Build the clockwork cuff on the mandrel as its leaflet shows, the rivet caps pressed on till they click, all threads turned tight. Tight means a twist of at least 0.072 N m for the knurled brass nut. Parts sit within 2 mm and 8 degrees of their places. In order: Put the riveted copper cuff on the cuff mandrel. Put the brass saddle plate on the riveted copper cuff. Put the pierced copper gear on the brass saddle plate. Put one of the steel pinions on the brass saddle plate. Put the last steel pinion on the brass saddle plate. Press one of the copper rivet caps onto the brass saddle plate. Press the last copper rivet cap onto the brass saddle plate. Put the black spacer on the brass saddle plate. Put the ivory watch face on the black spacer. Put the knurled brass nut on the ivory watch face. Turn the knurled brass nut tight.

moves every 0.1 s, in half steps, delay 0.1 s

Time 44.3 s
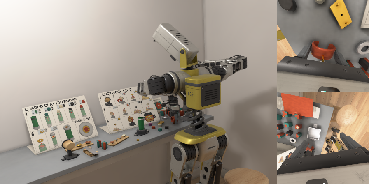C511 R597617750500600500589500454110e664560724 L548661736500600500480500598068e497586689

L500500500500500500496
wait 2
L500476500500498500500e496478505
L499450498500494500500
L496426498498488501500
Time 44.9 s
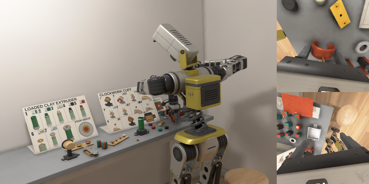C511 R597617750500600500589500454110e664561724 L548657736500600500479500598068e497584689

L491412494497482500500
L478404486499476498500
L463406475500470500500
L446420462500468500500e437448476
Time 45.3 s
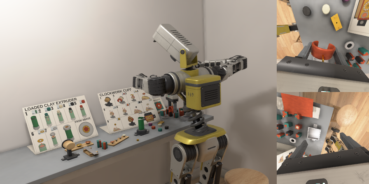C511 R597617750500600500589500454110e664561724 L545638734500600500464500593068e490574689

L434436454498468501500e427454465
L422456447498468501500e419468454
L416472442497468500500e414480443
L412488437497470500500e415488435
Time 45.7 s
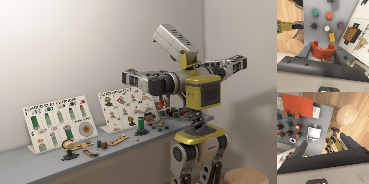C511 R597617750500600500589500454110e664561724 L532626725500600501445499584068e474564681

L410496438498472501500
L410502438498472501500
L410502438500472500500
L409502436500472500500
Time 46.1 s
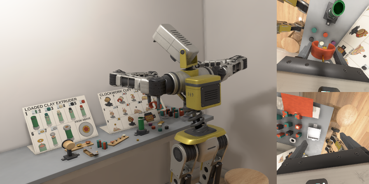C511 R597617750500600500589500454110e664561724 L510624710500600500426500568068e457563666

L411502435497472500500e445500404
L412502437497472500500e457494403
L412500440498474501500e461498395
L412500440498474501500
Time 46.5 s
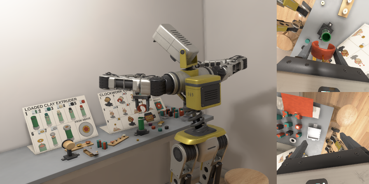C511 R597617750500600500589500454110e664561724 L490624696500600500414500550068e444563645

L412500437498472501500
L412500437500472500500
L412500440500474500500
L412500440498474501500
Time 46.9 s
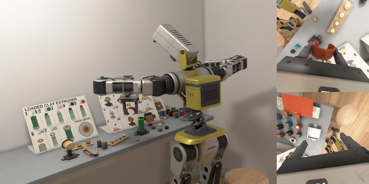C511 R597617750500600500589500454110e664561724 L471624682501600500405501531068e439565620

L412500440498472501500
L412500437498472501500
L412498437501474502500
L412498440501474502500
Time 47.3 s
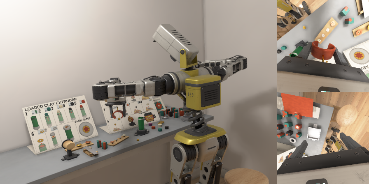C511 R597617750500600500589500454110e664561724 L454624671501600500401501514068e441568600

L412500440498472501500
L412500440498472501500
L412500440500472500500
L412500437500472500500
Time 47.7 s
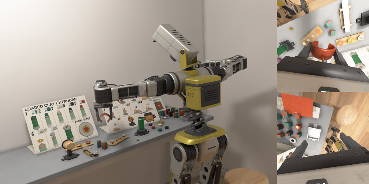C511 R597617750500600500589500454110e664561724 L431624656500600500400500490068e446570586

L412500437498474501500
L412498440500474503500
L412500440500472503500
L413500439498472501500
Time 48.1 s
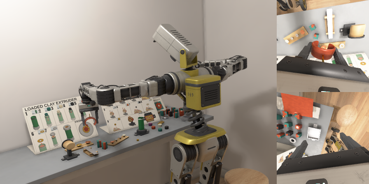C511 R597617750500600500589500454110e664561724 L412624642500600500405500470068e449570581

L413500439500474500500
L416498442500474500500
L418500445500476503500
L432502455500480503500
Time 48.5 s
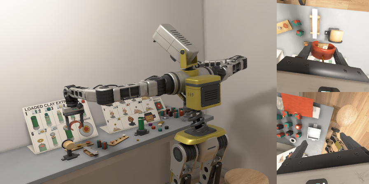C511 R597617750500600500589500454110e664561724 L393624629501600500413501451068e448570582

L448504468498484501500
L470512482498488501500
L487522492500492503500
L496532498
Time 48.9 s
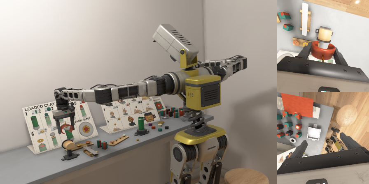C511 R597617750500600500589500454110e664561724 L384625622501600500419500442068e446570587

L498534501
L498522501
L500506500
hold
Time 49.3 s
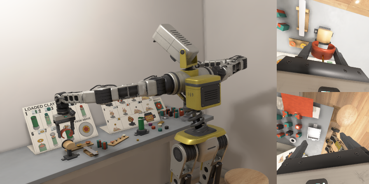C511 R597617750500600500589500454110e664561724 L383632622500600499419499441068e446570587

hold
L511500485
L526502464
L539504448
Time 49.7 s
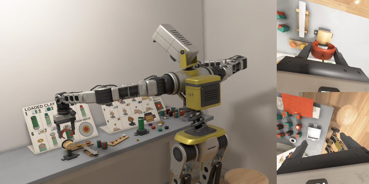C511 R597617750500600500589500454110e664561724 L385632620499600499419499441068e447570585

L545508442500500497500
L539518448500498497500
L530530459
L517546476
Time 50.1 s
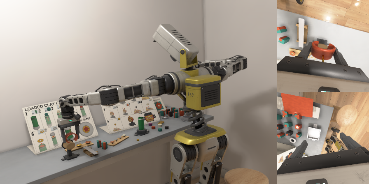C511 R597617750500600500589500454110e664561724 L393634609500600500420500440068e454569573

L506556491
L498550501
L496538505
L492520510
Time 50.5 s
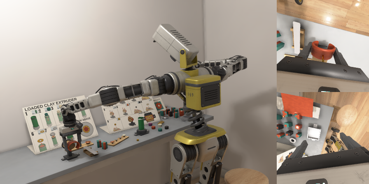C511 R597617750500600500589500454110e664561724 L394646606500600500420500440068e455569572

L488506518
L485500520
L484500523
L478500528
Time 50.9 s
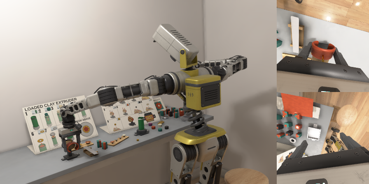C511 R597617750500600500589500454110e664561724 L392648610500600500420500440068e452570576

L475498534
L479498529
L483500521
L489498515
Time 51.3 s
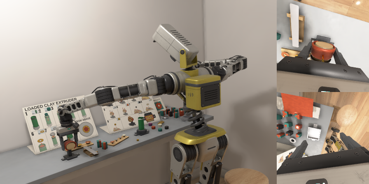C511 R597617750500600500589500454110e664561724 L388648616501600500420500440068e448571583

L492498510
hold
L498500504
hold
hold
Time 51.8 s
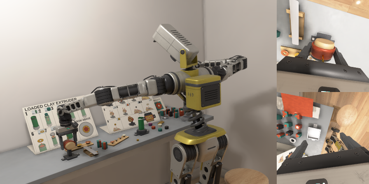C511 R597617750500600500589500454110e664561724 L386647618500600500420500440068e446572585

L500500503500500500512
hold
hold
L500500500
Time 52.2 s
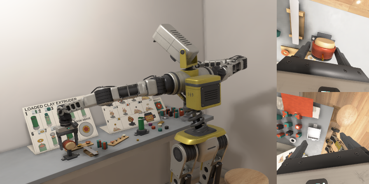C511 R597617750500600500589500454110e664561724 L386647618500600500420500440080e446572586

L500488500
L500466500
L499442498
L500422500
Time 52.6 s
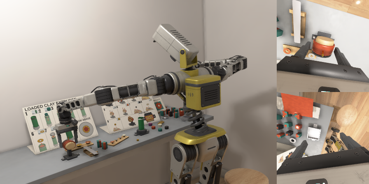C511 R597617750500600500589500454110e664561724 L386642618500600500420500440080e447571585

L500422500500500500496
L502436499
L509456506500498500496
L522474521
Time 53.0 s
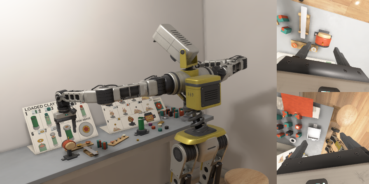C511 R597617750500600500589500454110e664561724 L386628618500600500420500440076e448570582

L541486537499496498496
L559494554500494497500
L572500565502494499497
L580500569500494500500
